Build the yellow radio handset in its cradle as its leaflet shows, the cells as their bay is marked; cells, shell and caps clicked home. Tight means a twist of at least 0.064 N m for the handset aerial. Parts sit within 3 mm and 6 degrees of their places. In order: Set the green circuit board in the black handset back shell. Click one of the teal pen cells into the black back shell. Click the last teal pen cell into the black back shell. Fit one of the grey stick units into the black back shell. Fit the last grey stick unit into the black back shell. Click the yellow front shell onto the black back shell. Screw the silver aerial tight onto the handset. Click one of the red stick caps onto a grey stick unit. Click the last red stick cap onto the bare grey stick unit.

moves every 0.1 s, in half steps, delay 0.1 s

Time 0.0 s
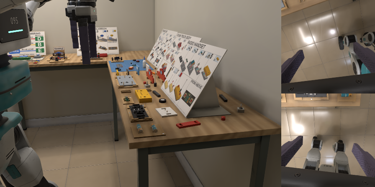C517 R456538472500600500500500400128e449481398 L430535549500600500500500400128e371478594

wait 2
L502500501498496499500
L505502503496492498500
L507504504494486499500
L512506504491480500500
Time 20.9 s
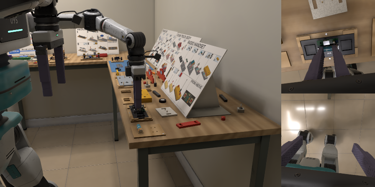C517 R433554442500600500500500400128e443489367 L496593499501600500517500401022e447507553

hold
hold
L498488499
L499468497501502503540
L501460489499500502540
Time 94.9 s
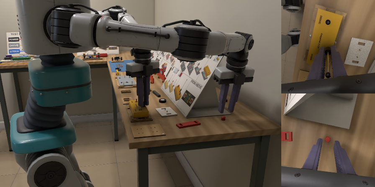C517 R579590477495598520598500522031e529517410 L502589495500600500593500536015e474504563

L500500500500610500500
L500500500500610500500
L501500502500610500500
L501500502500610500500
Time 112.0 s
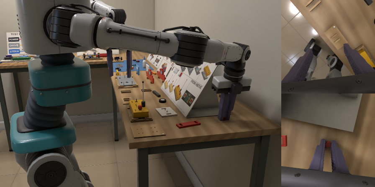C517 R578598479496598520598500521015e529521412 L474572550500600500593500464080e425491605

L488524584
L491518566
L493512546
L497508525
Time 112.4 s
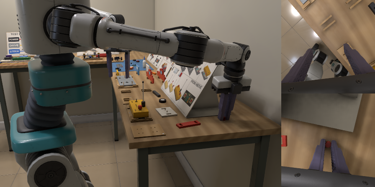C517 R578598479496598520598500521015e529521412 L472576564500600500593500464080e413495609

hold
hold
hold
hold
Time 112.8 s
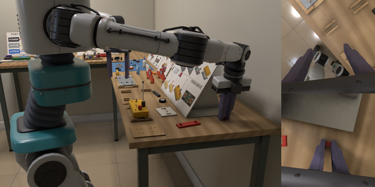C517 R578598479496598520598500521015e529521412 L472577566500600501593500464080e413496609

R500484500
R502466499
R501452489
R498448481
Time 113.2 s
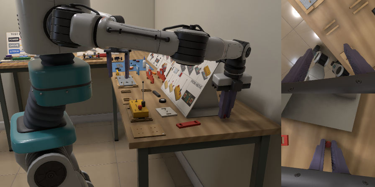C517 R578594478496598520598500521015e529518410 L472577566500600501593500464080e413496609

R485452478500494500500
R468458482500486500500
R442470488500478503500
R417478492500470503500
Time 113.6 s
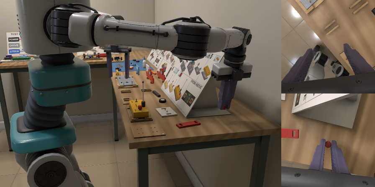C517 R571583474494598520595500531015e528514402 L472577566500600501593500464080e413496609

R401484492500464500500
R395484494500462500500
R393484503500458503500
R394484515498456504500
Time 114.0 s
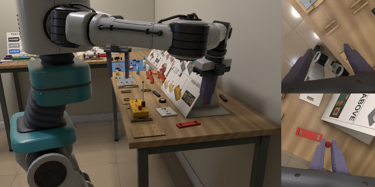C517 R552579473490598518585498553015e525513393 L472577566500600501593500464080e413496609

R401486533500452503500
R409488552500448503500
R424492571500450503500e524496573
R439494584500452500500e525496593
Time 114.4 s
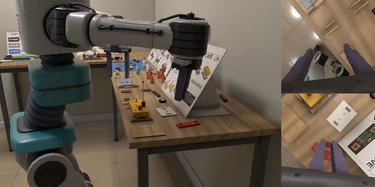C517 R529576484483598511555500583015e528513402 L472577566500600501593500464080e413496609

R447496591500452500500e520498599
R450498591501452502500
R448498585501456502500
R440498576502460499500
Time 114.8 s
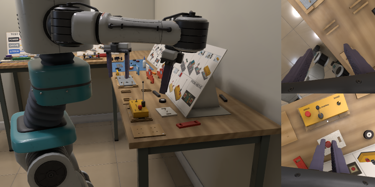C517 R519576501479598505526501597015e531513426 L472577566500600501593500464080e413495609

R427500553502464499500
R417504528502472499500
R422514511503480500500
R437526501501486502500
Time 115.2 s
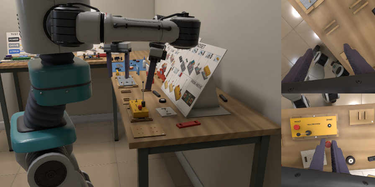C517 R502576511480598500501500600015e530513438 L472577566500600501593500464080e413495609

R462534500500492503500
R480536501
R494524499500500500500
hold
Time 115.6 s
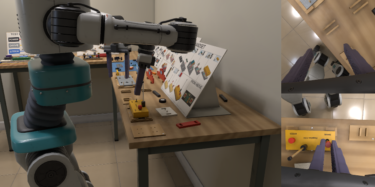C517 R495584511479598499496500600015e529517440 L472577566500600501593500464080e413495609

R500500500
hold
hold
R499504498
R498508497
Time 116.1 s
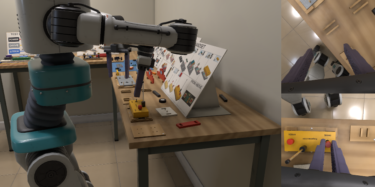C517 R494584511479598499496500600015e529517439 L472577566500600501593500464080e413495609

R498510497
R500510500
R500510500
R500510500
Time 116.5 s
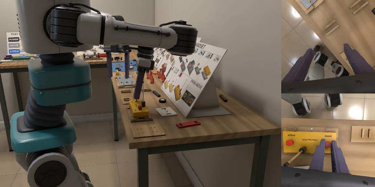C517 R494587511479598499496500600015e529519439 L472577566500600501593500464080e413495609

R500510500
R500510500
R500510500
R500512500
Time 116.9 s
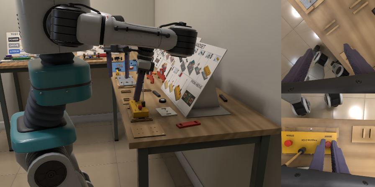C517 R494588511479598499496500600015e529519439 L472577566500600501593500464080e413495609

R500514500 L500500500
R500518500
R500516500
R500508500
R500504500
R499500498500500500510
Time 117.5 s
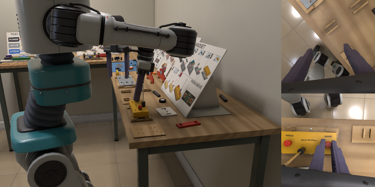C517 R494588511479598499496500600015e528520439 L472577566500600501593500464080e413496609

R499498498500500500509
hold
hold
hold
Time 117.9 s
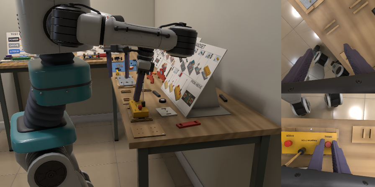C517 R494588511479598499496500600024e529520439 L472577566500600501593500464080e413495609

hold
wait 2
R501480502
R501458502
R502434499501500494500
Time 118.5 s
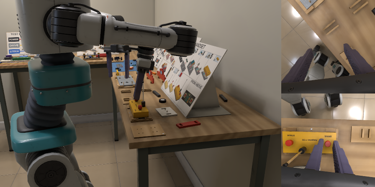C517 R494583511479598499496500600024e529517439 L472577566500600501593500464080e413495609

R502418499499500493500
R503406500499500493500
R502404499500500490500
R502412493500500490500
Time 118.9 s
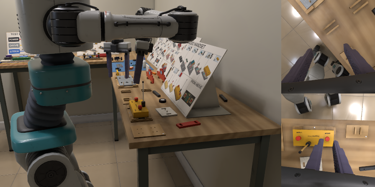C517 R495563511486599500496500600024e529505441 L472577566500600501593500464080e413495609

R502424483499500493540
R506446462499500493540
R507468441499498493540
R507486418499500493540
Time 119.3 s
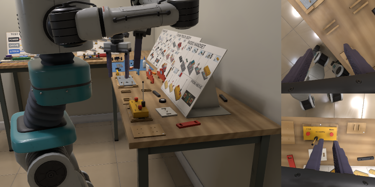C517 R496551503492600500496500600024e530498435 L472577566500600501593500464080e413495609

R507494405499500493540
R508496407499500493539
R507498415499500493500
R505498432498500494500
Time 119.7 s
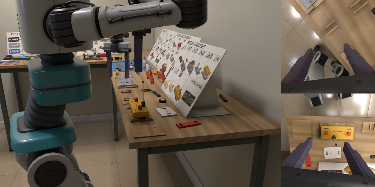C517 R497550481499600501496499600080e530497416 L472577566500600501593500464080e413495609

R503500452498500497500
R501500476
hold
hold
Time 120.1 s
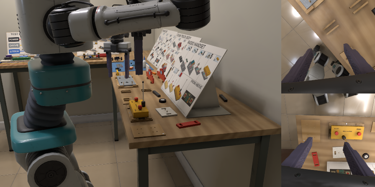C517 R498549476500600500496500600080e529497410 L472577566500600501593500464080e413495609

hold
hold
hold
hold
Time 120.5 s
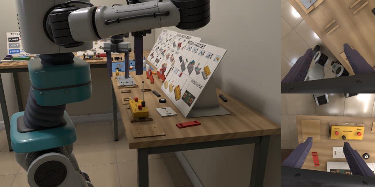C517 R498550477500600500496500600080e529497410 L472577566500600501593500464080e413495609

hold
hold
hold
hold
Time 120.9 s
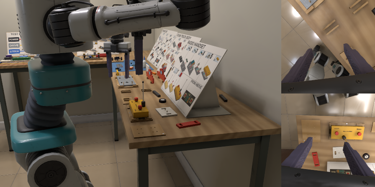C517 R498550477500600500496500600080e529497410 L472577566500600501593500464080e413495609

done
